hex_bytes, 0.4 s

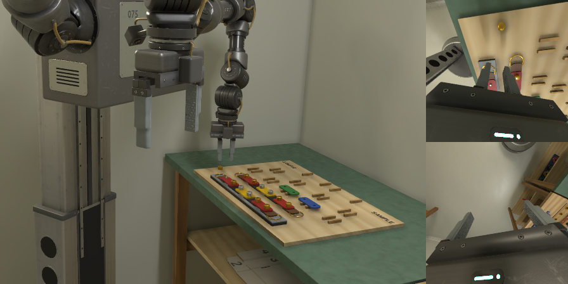R -56 203 787, 0 100 0, 52 0 85, 110. L 67 546 1792, 0 100 0, 100 0 7, 28. Base. Camera 627, 1 27 96, 100 -5 0

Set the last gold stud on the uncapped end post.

800800800800800800000B0E7A5941800800800BFB800800800
